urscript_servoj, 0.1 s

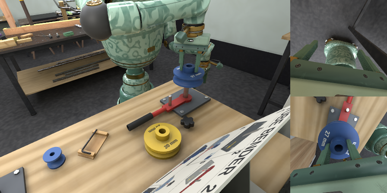R joints 84 35 -82 104 -138 115 -80, 461 -139 977, 0 0 -100, -94 -34 0, 43. L joints 14 -3 -21 96 48 -131 68, 395 114 754, 0 0 -100, 0 -100 0, 110. Torso joints 347. Base. Camera 739 -648 1252, -58 57 -58, 73 68 -6
servoj([1.4688, 0.6053, -1.4251, 1.8204, -2.4020, 2.0053, -1.3906]) # right
rq_move(155) # right
servoj([0.2398, -0.0500, -0.3597, 1.6784, 0.8306, -2.2870, 1.1949]) # left
rq_move(0) # left
set_torso([0.347])
set_base([0.000, 0.000, 0.0000])

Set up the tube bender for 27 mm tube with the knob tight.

servoj([1.4671, 0.6068, -1.4258, 1.8227, -2.4031, 2.0035, -1.3888]) # right
rq_move(178) # right
servoj([0.2386, -0.0493, -0.3600, 1.6797, 0.8304, -2.2862, 1.1947]) # left
set_base([0.000, 0.000, -0.0002])
